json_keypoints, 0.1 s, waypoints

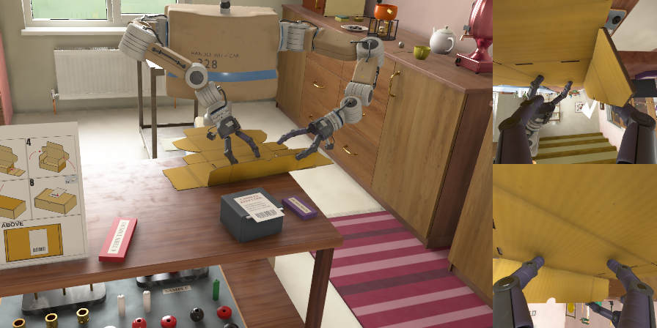R 485 31 817, 43 49 -76, -76 65 0, 99, tips 0 -57 146, 0 59 146. L 504 160 864, 24 -86 -45, 96 27 0, 99, tips 0 58 146, 0 -58 147. Base. Camera 1860 -244 1497, -88 18 -44, 16 98 6
{"right": {"points": [433.3, -28.0, 907.5, 529.7, -7.7, 816.7, 439.4, 70.2, 816.5], "thumb": [0.0, -56.8, 145.6], "index": [0.0, 59.1, 145.6]}, "left": {"points": [475.4, 263.5, 918.7, 561.3, 176.5, 864.2, 446.9, 144.5, 864.4], "thumb": [0.0, 57.7, 146.2], "index": [0.0, -57.7, 146.8]}, "base": [0.0, 0.0, 0.000]}

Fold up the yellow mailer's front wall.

{"right": {"points": [433.3, -28.1, 899.2, 528.4, -9.0, 807.3, 439.7, 68.2, 806.9], "thumb": [0.0, -57.3, 145.9], "index": [0.0, 56.2, 147.0]}, "left": {"points": [483.7, 265.3, 914.2, 569.8, 178.3, 859.7, 455.0, 146.2, 859.9], "thumb": [0.0, 57.9, 146.2], "index": [0.0, -57.9, 146.7]}, "base": [0.1, 0.0, 0.000]}
